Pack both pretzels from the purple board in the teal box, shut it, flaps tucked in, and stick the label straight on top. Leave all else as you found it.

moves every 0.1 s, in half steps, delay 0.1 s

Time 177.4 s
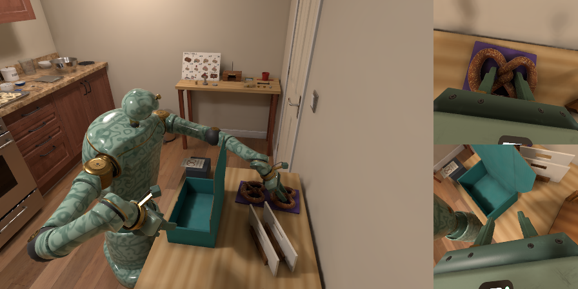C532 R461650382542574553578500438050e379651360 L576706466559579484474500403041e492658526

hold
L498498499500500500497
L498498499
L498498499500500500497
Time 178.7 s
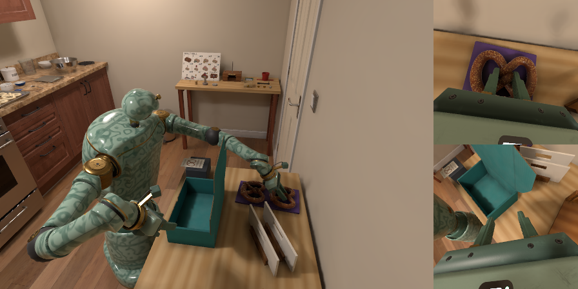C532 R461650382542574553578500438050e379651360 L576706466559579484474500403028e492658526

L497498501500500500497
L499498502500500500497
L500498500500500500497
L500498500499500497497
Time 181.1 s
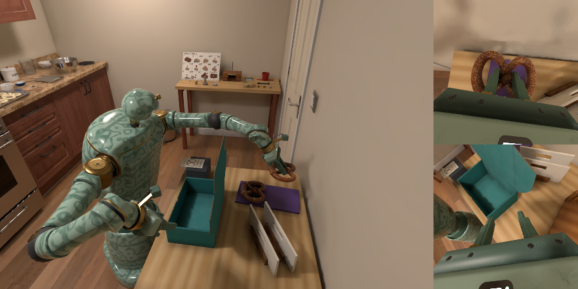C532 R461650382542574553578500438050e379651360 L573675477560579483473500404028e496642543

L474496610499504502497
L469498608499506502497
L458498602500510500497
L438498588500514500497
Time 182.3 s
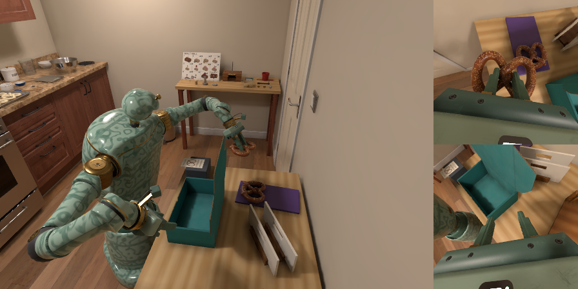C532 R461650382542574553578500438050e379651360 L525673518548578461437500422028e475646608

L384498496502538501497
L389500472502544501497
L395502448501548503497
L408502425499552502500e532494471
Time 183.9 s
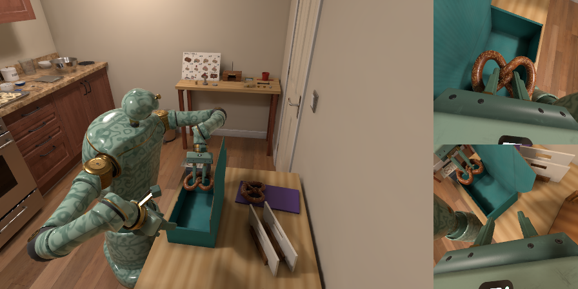C532 R461650382542574553578500438050e379651360 L477678453496579439400500507028e497645556

L488514389497506501500
L488512387498506499500
L488512395498506499500
L490506434
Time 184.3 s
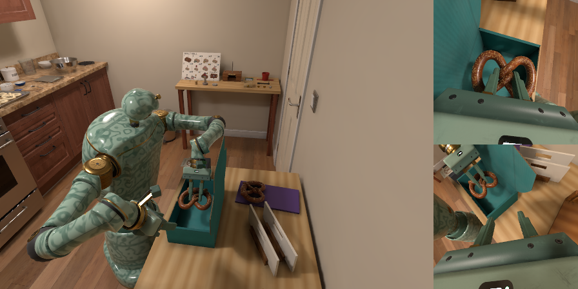C532 R461650382542574553578500438050e379651360 L474681427492580440401500512028e493647528

L496502475
hold
hold
L501528498500500500497
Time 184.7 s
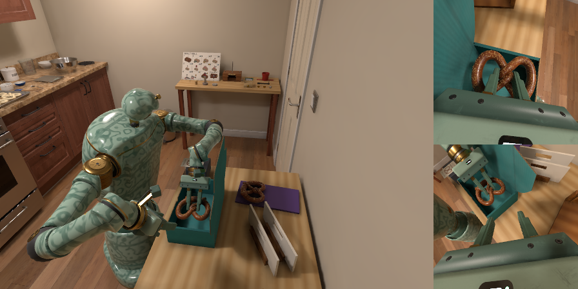C532 R461650382542574553578500438050e379651360 L474682421492579439401500513028e492647525

L503558497500502500497
L505572498
L503570499
L500568500
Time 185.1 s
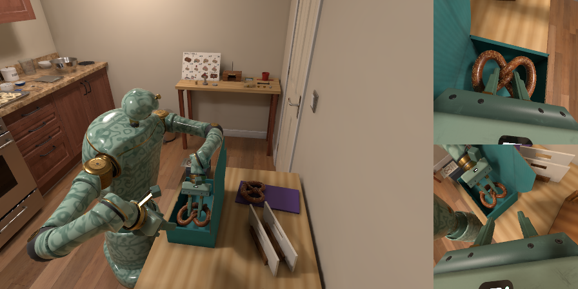C532 R461650382542574553578500438050e378651360 L474692420491579439401500514028e492653525

L500562500
L499550502
L499534502
L499516502
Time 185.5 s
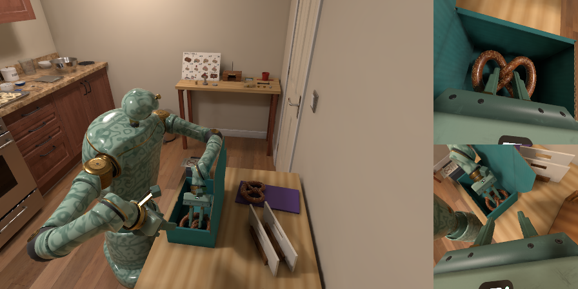C532 R461650381542574553578500438050e379651360 L475705420491579439401500514028e491661525

L499504502500498500518
hold
L500500500500500500500
L500500500
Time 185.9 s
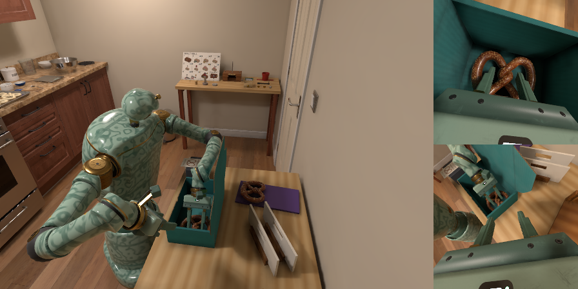C532 R461650382542574553578500438050e379651360 L474708421492579439401500513046e491663526

hold
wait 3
L499496502
hold
hold
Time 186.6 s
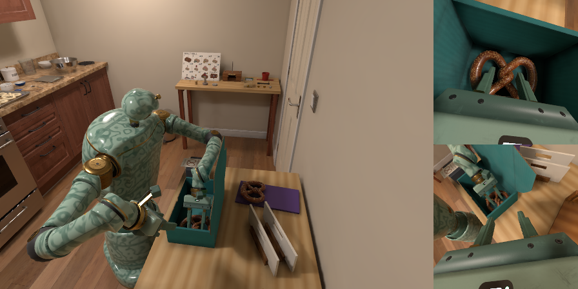C532 R461650382542574553578500438050e379651360 L475708421491579439401500514046e491663526

hold
L501470520
L501440537
L499414538
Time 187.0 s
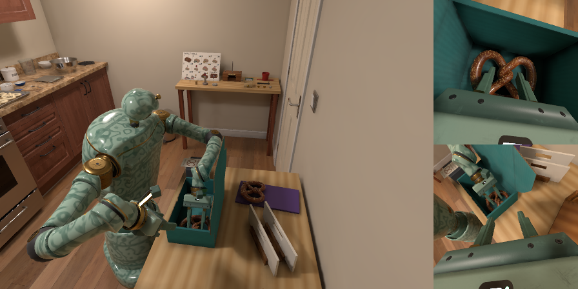C532 R461650381542574553578500438050e379651360 L475705422491579439401500514046e492661527

L492402533
L490400539
L491410554502498501500
L498436580502494501500
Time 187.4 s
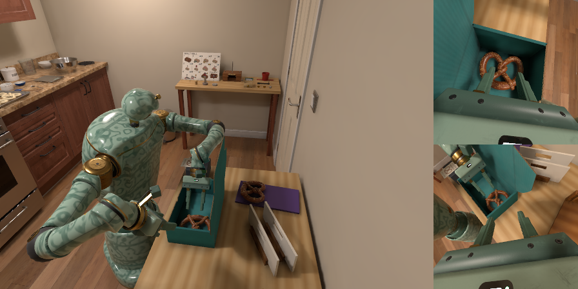C532 R461650381542574553578500438050e378651360 L474686430492579439401500513046e495650534

L506464600502492501500
L511482609503492503500
L512488611503492503500e501490607
L512490613503492503500
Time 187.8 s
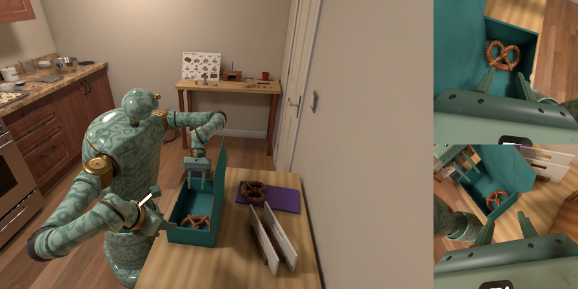C532 R461650382542574553578500438050e378651360 L475677449495579439400499508046e497645551

L512490613504492501500
L516492613506488502500
L519492611507484505500
L525496612508476507500
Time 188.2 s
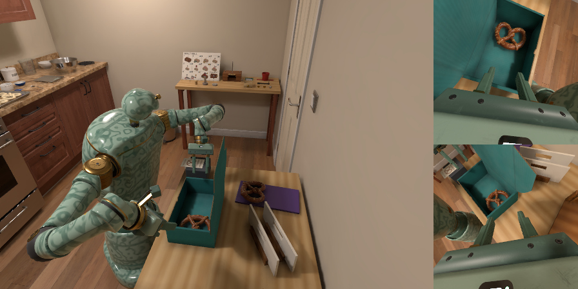C532 R461650382542574553578500438050e378651360 L478675472498580440400498500046e494644575

L534496611510468508500
L541496609514460509500
L548498607515452510500
L556500602515446510500
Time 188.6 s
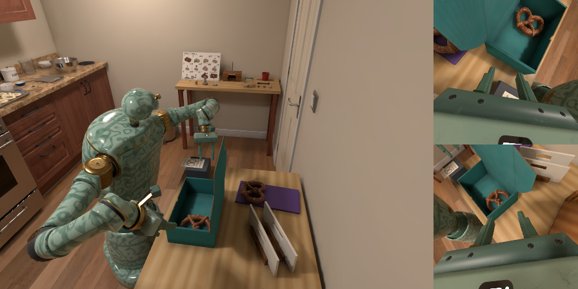C532 R461650382542574553578500438050e378651360 L486673498508585447404493473046e482643600

L565500596517444513500e459484547
L581500581517442513500e479486522
L594500563517440511500e502488494
L606502535517444511500e524484469
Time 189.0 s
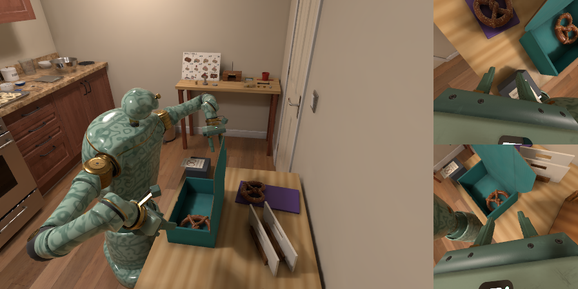C532 R460650382542574553578500438050e378651360 L499673515518590460420490441046e476642606

L609502511515448510500
L610504496514452509500
L608504485512456507500
L601504469512460507500
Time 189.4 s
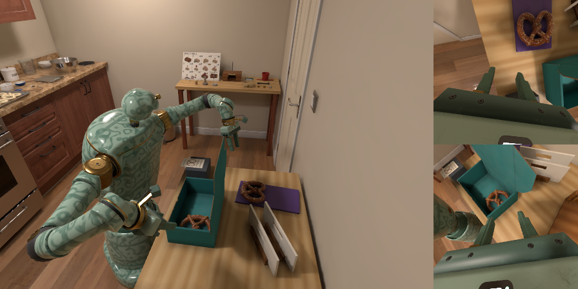C532 R461650382542574553578500438050e379651360 L522674519522595478449492414046e483638597

L589504450511462506503
L562504425509468503500
L531506405506478502500
L505506393504486500500
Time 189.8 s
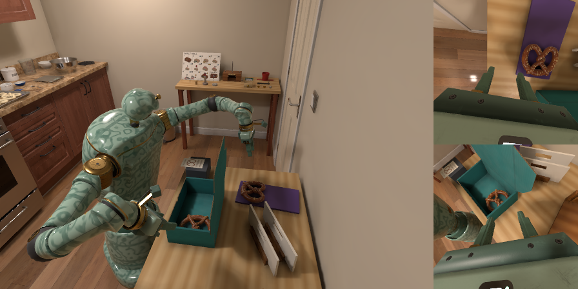C532 R461650382542574553578500438050e379651360 L541675507521598493475498403049e494634569

L492508390503492499500
L487518391501494498500
L488532400500494500500
L492562431
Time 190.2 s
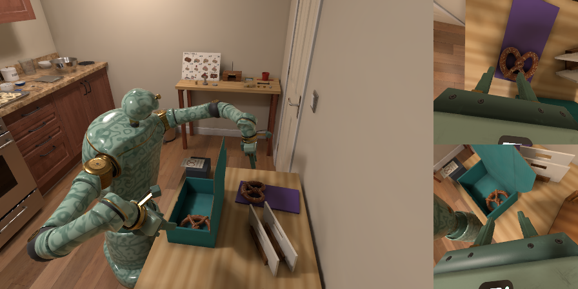C532 R461650382542574553578500438050e379651360 L540678487521598496481500402049e496634553

L494584464500498500500
L498562489
L499522497
L498500499
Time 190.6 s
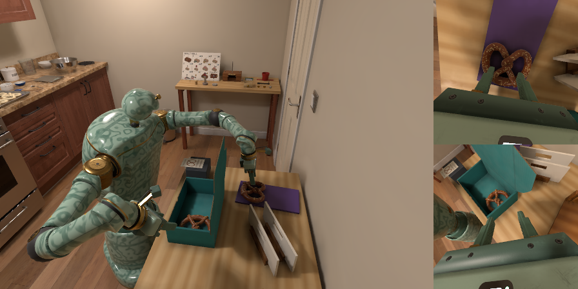C532 R461650382542574553578500438050e379651360 L539691477520598497483500401049e496641544

hold
hold
hold
L504522495
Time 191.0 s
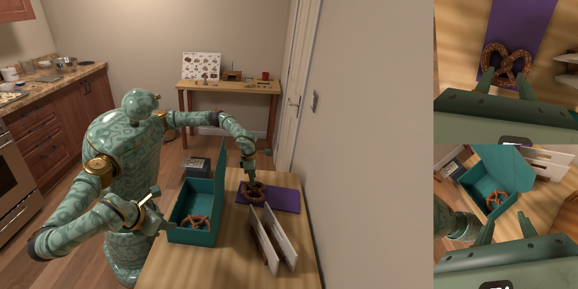C532 R461650382542574553578500438050e379651360 L539691477520598496483500401049e496642544

L509546493
L512556492500502500500
L511550493
L508542496
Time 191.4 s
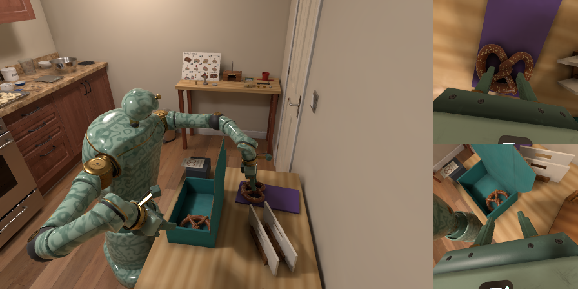C532 R461650381542574553578500438050e379651360 L541699475520598496482500402049e496646542

L507534498
L504518500
L500506500
hold
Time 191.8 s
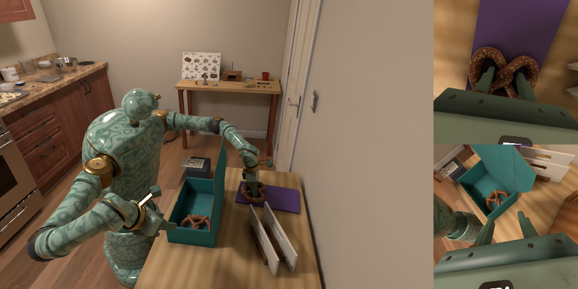C532 R461650382542574553578500438050e379651360 L542707475520598496482500402049e496650541

L500498500500500500497
L500498500500500500497
hold
L499498502500500500497
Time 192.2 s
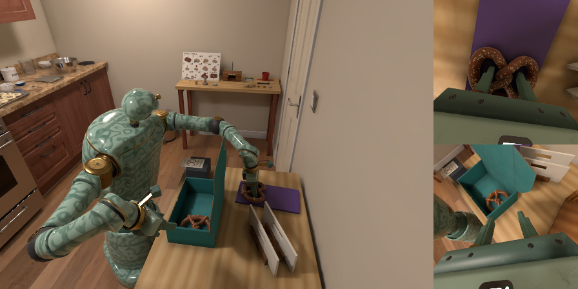C532 R461650382542574553578500438050e379651360 L542707475520598496482500402049e496650540

hold
L497498501500500500497
hold
L500498500500500500497
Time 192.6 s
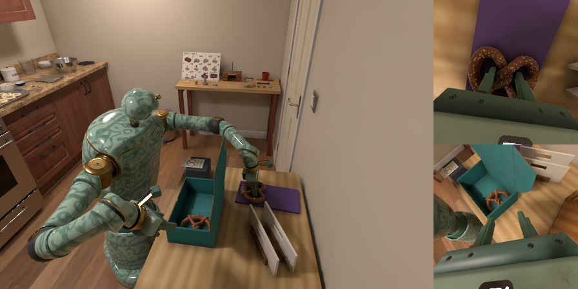C532 R461650382542574553578500438050e379651360 L542707475520598496482500402043e496650541

hold
L500500500500500500497
hold
L497498501501500498497
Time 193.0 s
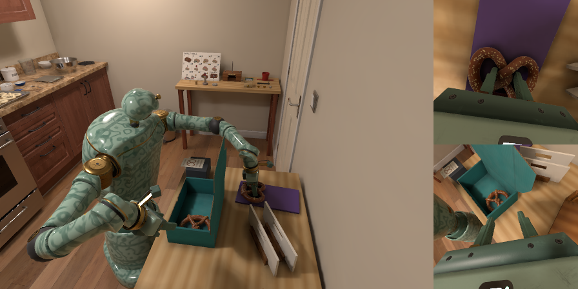C532 R461650382542574553578500438050e379651360 L542707475520598496482500402037e496650540

L497498501
L499498502500500500497
hold
L498500499500500500497
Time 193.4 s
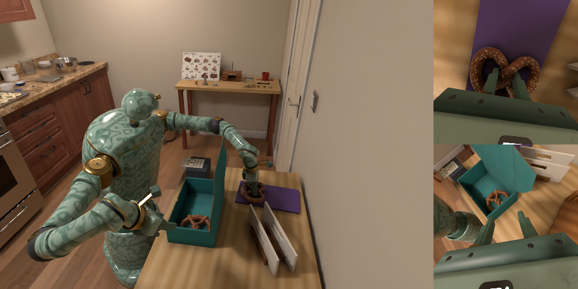C532 R461650382542574553578500438050e379651360 L542707475521598497482500402031e496650541

hold
L498498499498500499497
hold
L499500502500500500497
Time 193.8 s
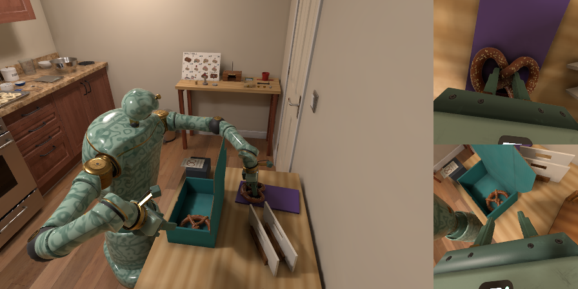C532 R461650382542574553578500438050e379651360 L542707475521598496482500402028e496650541

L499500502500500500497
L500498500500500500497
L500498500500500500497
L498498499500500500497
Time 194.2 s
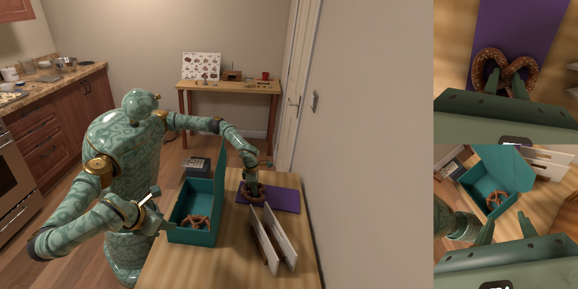C532 R461650382542574553578500438050e379651360 L542707475521598496482500402028e496650541

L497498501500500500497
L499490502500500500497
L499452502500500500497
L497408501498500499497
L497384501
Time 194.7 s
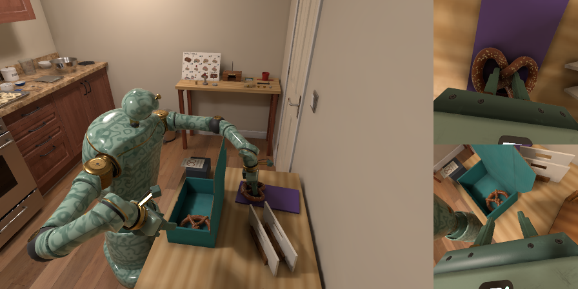C532 R461650382542574553578500438050e379651360 L542700475521598496482500402028e496645541

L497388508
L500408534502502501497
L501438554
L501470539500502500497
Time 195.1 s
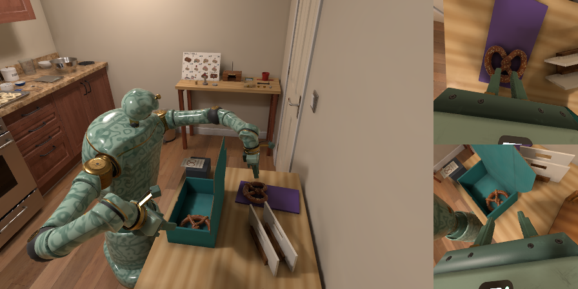C532 R461650381542574553578500438050e379651360 L542681478521598496482500402022e495635543

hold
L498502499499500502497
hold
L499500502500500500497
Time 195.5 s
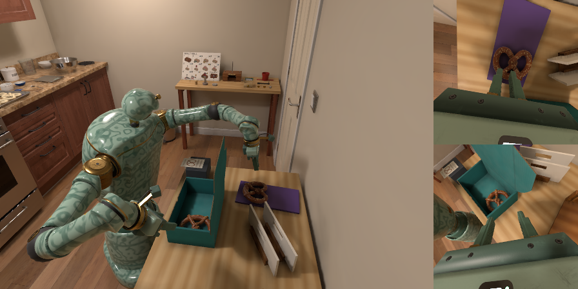C532 R461650381542574553578500438050e379651360 L542677482521598496481500402016e495633547

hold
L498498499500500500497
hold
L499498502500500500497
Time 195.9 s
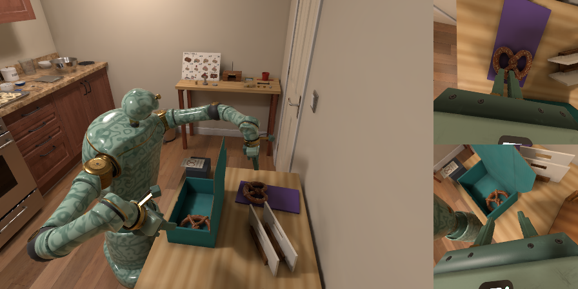C532 R461650381542574553578500438050e379651360 L542677482520598496481500402009e495633547

hold
L500502500500500500540
L498522489500496500540
L497548473500490500539
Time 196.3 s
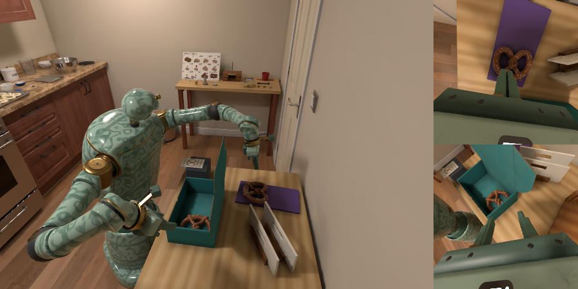C532 R461650382542574553578500438050e379651360 L542677482520598496481500402011e495633547

L496562464500488500500
L498564465500488500500
L498542476501492498500
L497516490
